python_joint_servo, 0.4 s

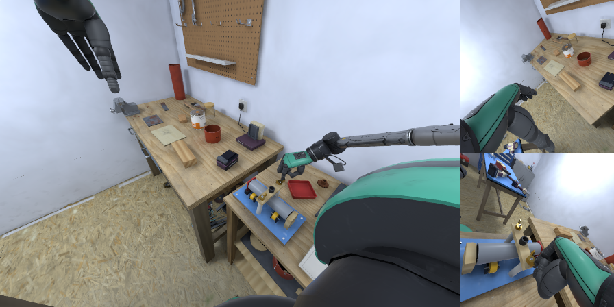R joints 15 100 -52 91 -17 50 73, 343 -460 143, 10 14 -98, 53 83 17, 0, tips 21 44 80, 16 53 126, 7 44 74, -10 40 66, -22 39 60. L joints 101 12 -57 82 58 -110 56, 499 -7 543, 0 0 -100, -100 0 0, 96, tips 15 12 123, 21 -106 124, 4 -106 125, -13 -107 122, -28 -104 102. Torso joints 402. Base. Head -30 38. Camera 81 -44 623, 67 -39 -63, -50 -87 1
right.servo_j([0.256, 1.752, -0.907, 1.589, -0.292, 0.864, 1.270])
right.gripper.move(0.000)
right.move_thumb(0.021, 0.044, 0.080)
right.move_index(0.016, 0.053, 0.126)
right.move_middle(0.007, 0.044, 0.074)
right.move_ring(-0.010, 0.040, 0.066)
right.move_little(-0.022, 0.039, 0.060)
left.servo_j([1.760, 0.203, -0.997, 1.424, 1.017, -1.920, 0.986])
left.gripper.move(0.096)
left.move_thumb(0.015, 0.012, 0.123)
left.move_index(0.021, -0.106, 0.124)
left.move_middle(0.004, -0.106, 0.125)
left.move_ring(-0.013, -0.107, 0.122)
left.move_little(-0.028, -0.104, 0.102)
torso.move(0.402)
base.move(0.000, 0.000, 0.000)
head.move(-0.524, 0.665)

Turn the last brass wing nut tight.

right.servo_j([0.244, 1.793, -0.923, 1.725, -0.273, 0.763, 1.277])
right.move_index(0.016, 0.049, 0.125)
left.servo_j([1.760, 0.202, -0.998, 1.419, 1.016, -1.917, 0.983])
